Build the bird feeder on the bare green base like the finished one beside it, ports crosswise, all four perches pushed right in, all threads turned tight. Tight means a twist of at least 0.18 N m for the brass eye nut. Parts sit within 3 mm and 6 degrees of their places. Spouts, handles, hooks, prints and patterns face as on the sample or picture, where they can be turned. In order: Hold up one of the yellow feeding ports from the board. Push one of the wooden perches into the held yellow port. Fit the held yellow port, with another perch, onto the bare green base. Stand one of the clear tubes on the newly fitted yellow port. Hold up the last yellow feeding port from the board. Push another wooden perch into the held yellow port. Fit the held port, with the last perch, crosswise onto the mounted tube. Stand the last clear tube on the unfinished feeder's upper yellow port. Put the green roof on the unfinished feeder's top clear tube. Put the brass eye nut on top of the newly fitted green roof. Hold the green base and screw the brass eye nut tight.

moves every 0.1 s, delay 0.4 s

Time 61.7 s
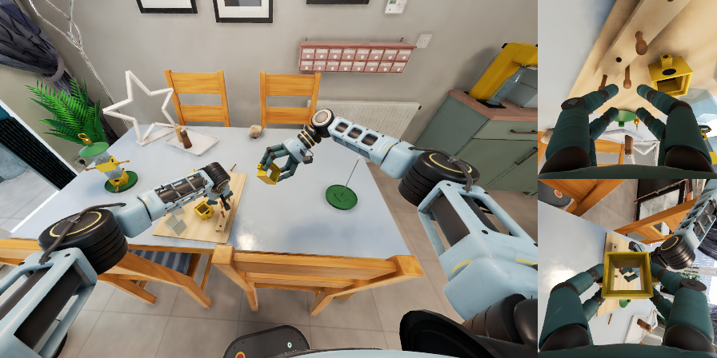C546 R503602358427561470438422494051t519466631i519533631m481533631r481466631e581562308 L448648366478591536415500448023t519520631i519481631m481480631r481520631e422575283 E489546

Lt500496500i500505500m500505500r500495500
hold
Lt500496500m500505500r500495500
Lt500496500i500505500m500505500r500495500
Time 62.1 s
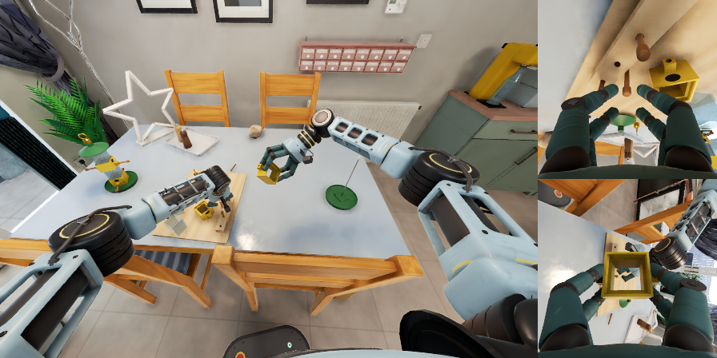C546 R503602358427561470438422494051t519466631i519533631m481533631r481466631e581562308 L447650366478591536415500448023t519520631i519481631m481480631r481520631e424576282 E489546

Lt500496500i500505500m500505500r500495500
Lt500496500i500505500m500505500r500495500
Lt500496500i500505500m500505500r500495500
Lt500501500i500499500m500505500r500495500
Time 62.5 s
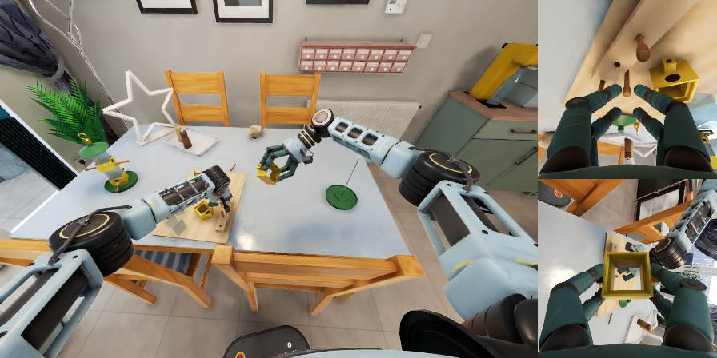C546 R503602358427561470438422494051t519466631i519533631m481533631r481466631e581562308 L447650366478591536415500448013t519515631i519486631m481485631r481515631e424576282 E489546

Li500499500m500505500r500495500
Lm500505500r500495500
Lt500494498i500509497m500505497r500495497
Lt500490497i500515494m500511494r500489494
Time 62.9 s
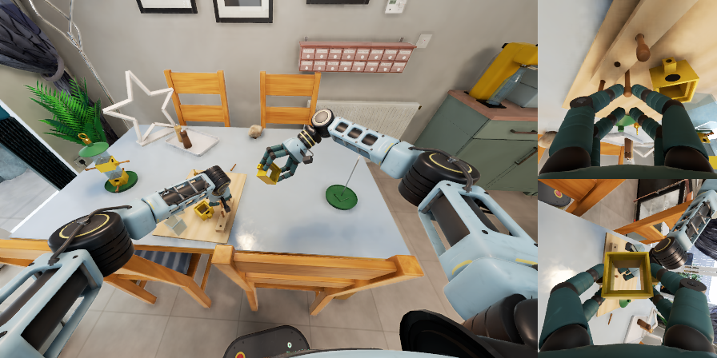C546 R503602358427561470438422494051t519466631i519533631m481533631r481466631e581562308 L447650366478591536415500448009t519513631i519488632m481492631r481508631e423576282 E489546

Lt500487495i500520491m500516491r500484491
hold
hold
hold
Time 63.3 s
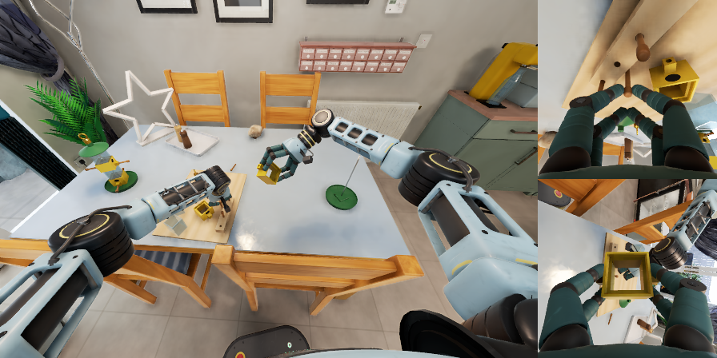C546 R503602358427561470438422494051t519466631i519533631m481533631r481466631e581562308 L447650366478591536415500448006t519512631i519489631m481494631r481506630e424576282 E489546

hold
L500495499
L500489499
L500481499
L499474498
L499467498
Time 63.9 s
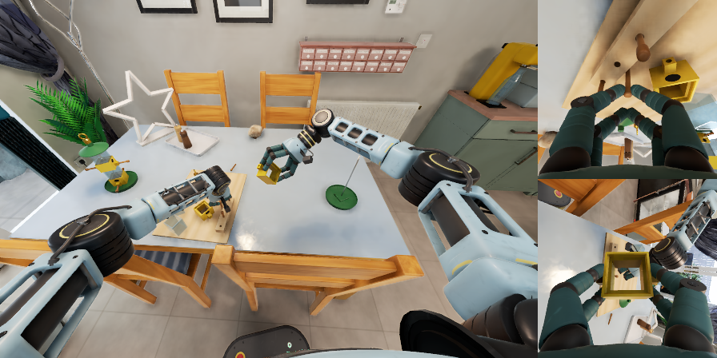C546 R503602358427561470438422494051t519466631i519533631m481533631r481466631e581562308 L447650366478591536415500448005t519511631i519490631m481495630r481506630e423576282 E489546

L499464498
L500466499
L500473499e496486503
L500483499
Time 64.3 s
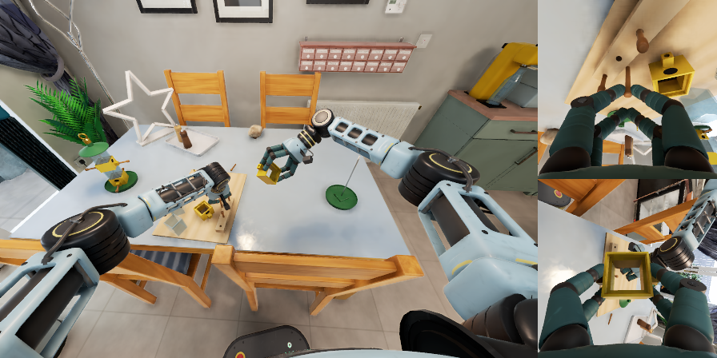C546 R503602358427561470438422494051t519466631i519533631m481533631r481466631e581562308 L448644366478591536415500448005t519511631i519490631m481495630r481506630e421573283 E489546

hold
hold
L499498498
hold
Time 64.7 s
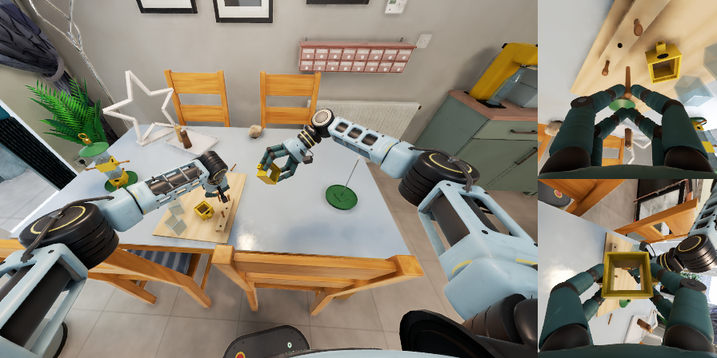C546 R503602358427561470438422494051t519466631i519533631m481533631r481466631e581562308 L448634366478591536415500448005t519511631i519490631m481495630r481506630e418569283 E489546

hold
L500491499
L500481499
L501466498500501499500
L502453497500501498500
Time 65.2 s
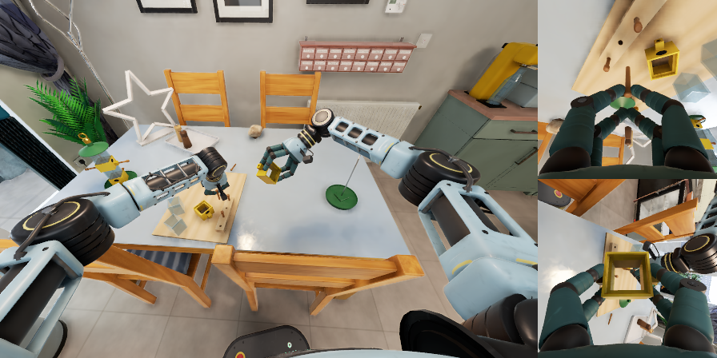C546 R503601358427561470438422494051t519466631i519533631m481533631r481466631e581562308 L448632366478591536415500448005t519511631i519490631m481495630r481506630e418568283 E489546

L504441496501502495500
L506433496502503493500
L509430494503505490500e484473496
Re497497501 L512429493503507487500
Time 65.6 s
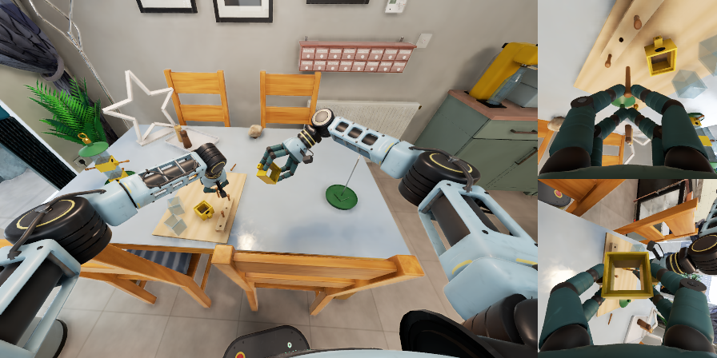C546 R503601358427561470438422494051t519466631i519533631m481533631r481466631e581562307 L448626366478591536415501448005t519511631i519490631m481495630r481506630e416564283 E489546

L517432492504509484500
L520437491505510482500
L522445490506510481500
L524452490506511480500
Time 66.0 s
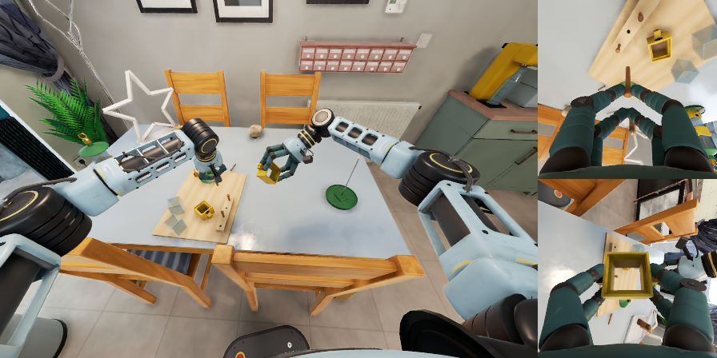C546 R503601358427561470438422494051t519466631i519533631m481533631r481466631e581562308 L450605365488591539413509452005t519511631i519490631m481495630r481506630e410556282 E489546

L526461491505511480500
L527470491505511480500
L529480492505510481500
L530488492505509482500
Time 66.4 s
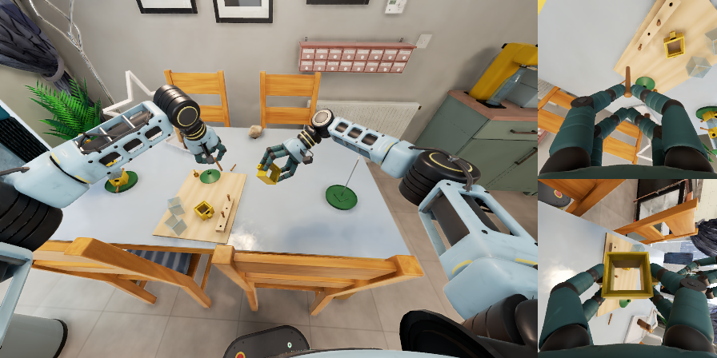C546 R503602358427561470438422494051t519466631i519533631m481533631r481466631e581561308 L457585363510589544412529462005t519511631i519490631m481495630r481506630e405553279 E489546

L531498494504508484500
L530506495504507487500
L527513497
L521514498502503495500
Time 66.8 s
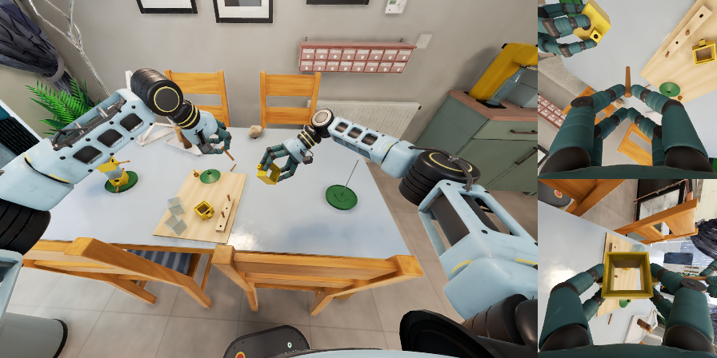C546 R503602358427561470438422494051t519466631i519533631m481533631r481466631e581561308 L467576361534582547417549474005t519511631i519490631m481495630r481506630e403555278 E489546

L513511499
hold
L502502498500500499500
hold
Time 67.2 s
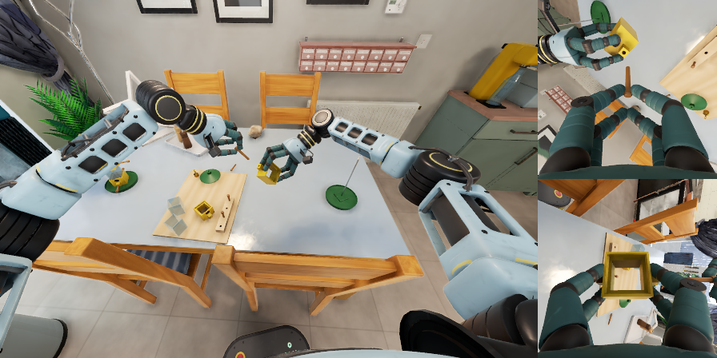C546 R503602358427561470438422494051t519466631i519533631m481533631r481466631e581561308 L477578360547575547422560482005t519511631i519490631m481495630r481506630e404560278 E489546

L500499498
hold
L501500499
L502502498
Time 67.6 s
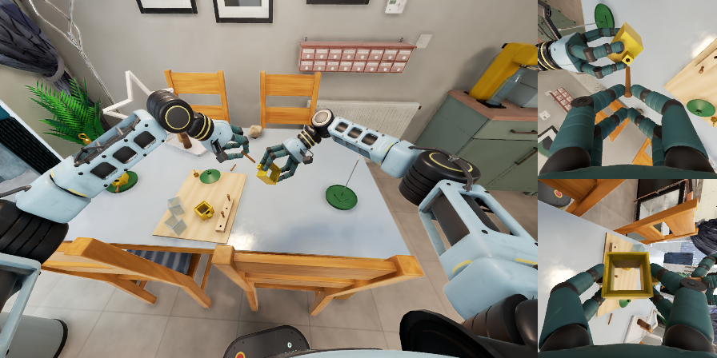C546 R503602358427561470438422494051t519466631i519533631m481533631r481466631e581561308 L479580360549574547423562483005t519511631i519490631m481495630r481506630e404561278 E489546

L503504498
L504505497
L504505498501500499500
L504506498
L504506499
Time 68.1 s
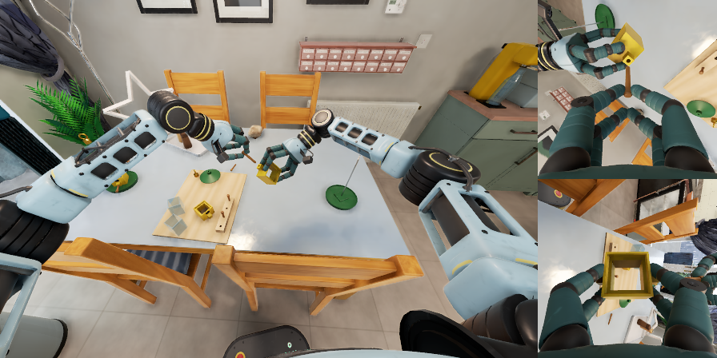C546 R503602358427561470438422494051t519466631i519533631m481533631r481466631e581561308 L480580359549574546424562483005t519511631i519490631m481495630r481506630e405562278 E489546

L504506499500500500500
L505505499
L505505499
L504504499
